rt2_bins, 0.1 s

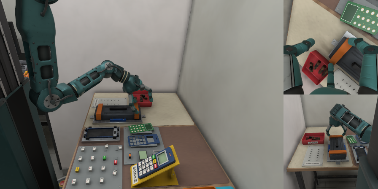R 412 129 68, 42 -1 -91, -91 3 -42, 97, tips 0 -55 153, 50 29 153, -50 29 153. Base. Camera 280 -575 496, 17 87 -46, 99 -16 5

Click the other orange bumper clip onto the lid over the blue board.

0 128 128 128 128 128 128 76 128 128 128 142 136 126 114 136 126 128 128 128
